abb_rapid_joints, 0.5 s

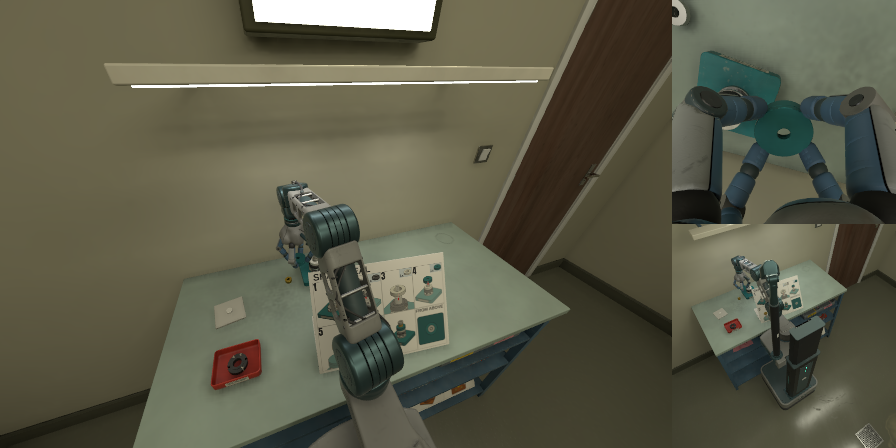R joints 0 -9 30 77 0 74 -56, 666 70 150, 0 0 -100, 42 91 0, 52, tips 0 -35 157, 35 0 157, 0 36 157, -36 0 157. Torso joints 586. Base. Camera 24 135 727, 79 -26 -56, -32 -95 0
MoveAbsJ [-0.2,-8.7,29.6,76.8,-0.2,73.5,-55.9], vmax, fine, tool0;
g_MoveTo 51.8;
Set_thumb [0.0,-35.1,156.7];
Set_index [34.9,0.0,157.1];
Set_middle [0.0,35.8,157.2];
Set_ring [-35.9,0.0,157.0];
Set_torso [586.1];
Set_base [0.0,0.0,0.0];

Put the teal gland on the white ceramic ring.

MoveAbsJ [4.0,-4.9,40.0,59.2,0.1,80.6,-64.2], vmax, fine, tool0;
g_MoveTo 37.2;
Set_thumb [0.0,-24.4,153.3];
Set_index [16.6,0.0,150.5];
Set_middle [0.0,15.8,150.5];
Set_ring [-19.4,0.0,151.5];
